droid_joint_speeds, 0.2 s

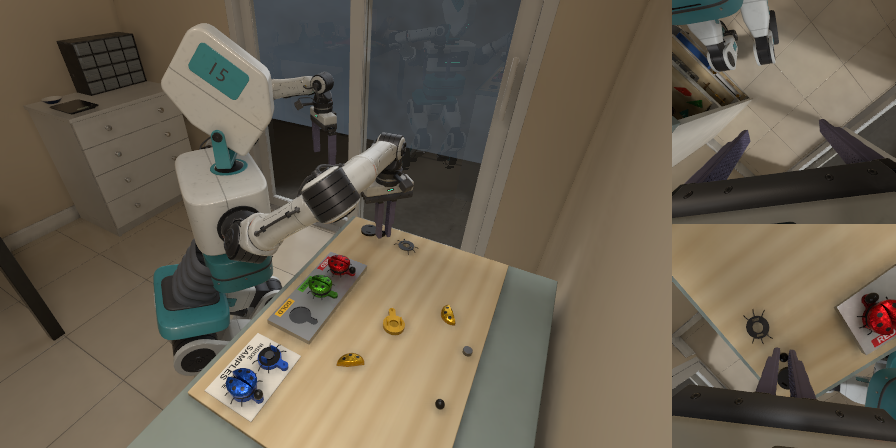R joints -30 139 42 103 -50 83 140, 422 -255 48, 0 0 -100, -98 18 0, 16. L joints 126 40 -99 93 -62 103 -126, 440 201 89, 0 0 -100, 0 100 0, 128. Torso joints 103. Base. Camera -49 -956 672, 34 74 -58, 91 -42 -1

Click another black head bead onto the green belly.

[0.39, -0.28, 0.12, 0.06, 0.07, 0.49, -0.43, 1.00, -0.01, 0.01, 0.00, 0.02, -0.01, -0.01, 0.01, 0.00, 0.007, 0.000, 0.000, 0.00]
